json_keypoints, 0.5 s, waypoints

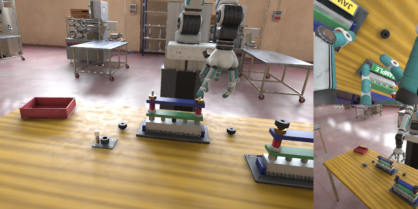R 576 94 179, 0 0 -100, 42 91 0, 62, tips 0 -42 147, 112 -37 129, 22 30 147, -22 30 146, -109 -35 133. Camera 1343 -81 411, -93 -6 -37, -8 100 4
{"arm": {"points": [576.5, 93.6, 299.1, 559.1, 56.9, 179.1, 593.4, 131.1, 179.2], "thumb": [0.0, -42.3, 146.7], "index": [112.4, -36.6, 129.1], "middle": [21.8, 29.9, 146.6], "ring": [-22.0, 30.1, 146.5], "little": [-108.6, -35.1, 133.1]}}

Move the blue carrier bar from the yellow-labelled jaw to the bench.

{"arm": {"points": [584.3, 45.1, 319.4, 557.3, 19.7, 199.6, 611.0, 70.0, 199.3], "thumb": [0.0, -37.3, 145.9], "index": [111.8, -36.5, 129.7], "middle": [20.1, 27.4, 145.8], "ring": [-20.1, 28.0, 145.7], "little": [-112.5, -36.4, 128.7]}}
